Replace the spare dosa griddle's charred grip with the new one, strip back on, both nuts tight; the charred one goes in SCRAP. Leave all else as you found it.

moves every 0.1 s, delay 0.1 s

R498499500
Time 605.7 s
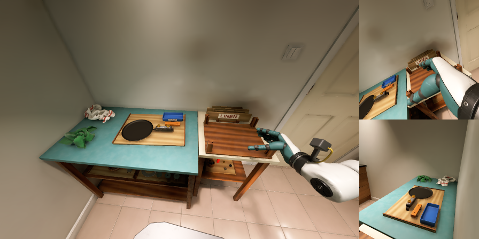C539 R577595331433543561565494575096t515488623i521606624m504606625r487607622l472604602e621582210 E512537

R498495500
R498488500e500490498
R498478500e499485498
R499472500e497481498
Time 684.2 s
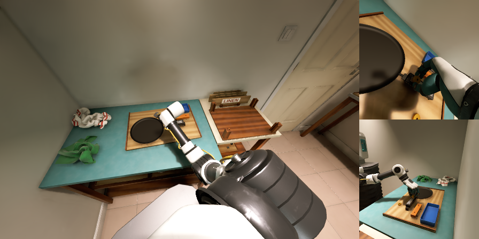C548 R486655386500600500463500593017t516530624i523563625m506562624r490542556l478542551e530627296 E462547

R499499499500440501500
R499499499500440501500
R499499499500440501500
R499499499499440501500
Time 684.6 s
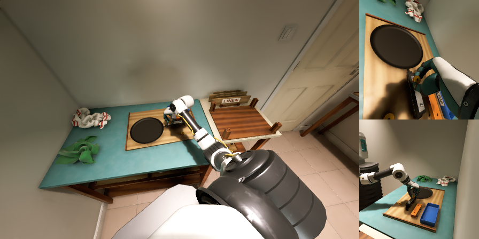C548 R485655386501600500405501531017t516531624i523563625m506563624r490542556l478542551e539617311 E462547

R498498499499442501500t499514496r500501499
R498498498499450501500
R498498498500462501500t499509497i500496499m500498499
R499498497500477501500t500502500i500499500m500499500r500499500
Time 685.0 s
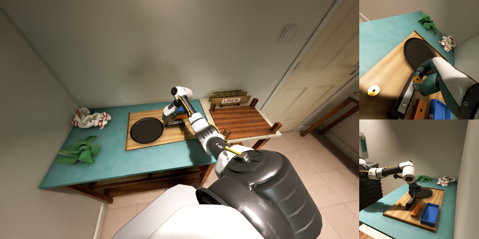C548 R485655386500600500407500462017t516531624i523563625m506563624r490543556l478542551e526605323 E462547

R499498497500489500500t500499500i500502500m500502500
R499498498500499500500t500497500i500504500m500504500
R499498498500507500500t500496500i500505500m500505500
R500498498500519500500i500503500m500503500
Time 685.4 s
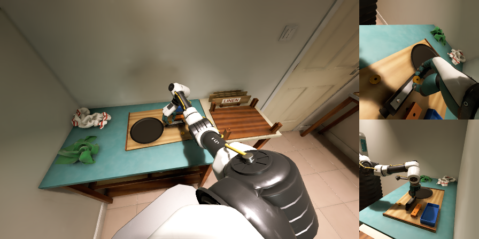C548 R485654386500600500413500450022t516528624i523565625m506564624r490542556l478542551e524603324 E462547

R500497498500531500500
R501497498500544500500t500499500r500500502l500499501
R501497498500553500500t499498500i500501500m500502501l500499503
R500498498500558500500r500499506l501497504
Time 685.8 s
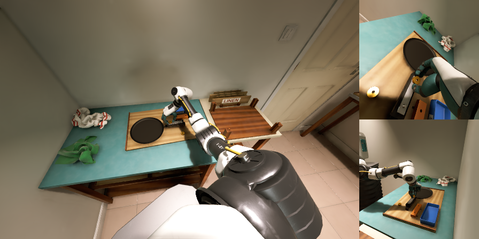C548 R485654386500600500400500493028t516525624i523568625m506567624r490542557l478541551e538614314 E462547

R499498498500559501500i500502500m500502501r500499504l501499505
R498498498500560501500
R499498499500560500500r500498503l500500502
R499499499500562500500m500501500r500498503l500500502
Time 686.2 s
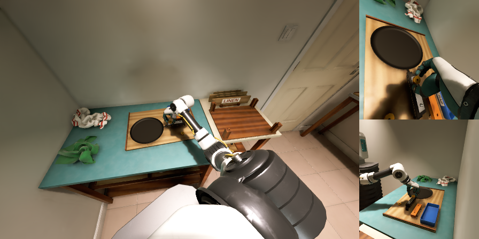C548 R485654385500600500424500565031t515524624i523570625m506569625r490541561l478540556e538624300 E462547

R500499499501563499500r500499503
R500500499500563499500l501500502
R500499499500563499500r500501501
R499499499500562499500r500501501
